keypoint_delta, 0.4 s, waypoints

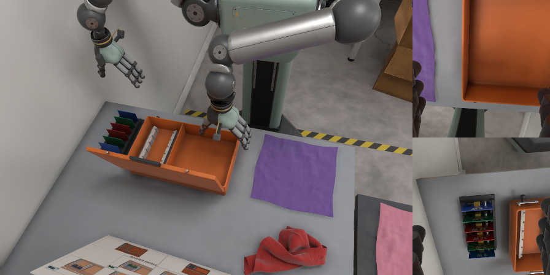R -364 677 730, 1 100 0, 96 -1 -29, 126, tips 0 -75 145, 23 74 147, 0 74 147, -23 74 147. L -7 741 500, 1 100 0, -96 1 29, 126, tips 0 76 145, 23 -74 147, 0 -74 147, -23 -74 147. Base. Camera 896, -7 83 55, 100 9 0

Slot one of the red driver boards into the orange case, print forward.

R511495497498498500498501500 L511499497497499500497503501 B500572500
